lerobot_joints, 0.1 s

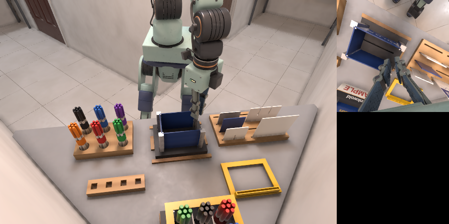R joints -16 21 6 114 -3 45 -32, 435 154 156, 0 0 -100, -83 57 0, 13. Torso joints 361. Base. Camera 887 119 625, -68 -9 -73, -13 99 0
{"j1.pos": -15.5, "j2.pos": 21.4, "j3.pos": 6.3, "j4.pos": 113.7, "j5.pos": -3.4, "j6.pos": 45.1, "j7.pos": -31.8, "grip.pos": 9, "t1.pos": 361.5, "forward.pos": 0.0, "left.pos": 0.0, "turn_left.pos": 0.0}

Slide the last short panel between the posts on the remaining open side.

{"j1.pos": -16.6, "j2.pos": 22.0, "j3.pos": 9.2, "j4.pos": 113.4, "j5.pos": -4.4, "j6.pos": 44.8, "j7.pos": -36.9, "grip.pos": 9, "t1.pos": 361.4, "forward.pos": -0.1, "left.pos": 0.0, "turn_left.pos": 0.0}
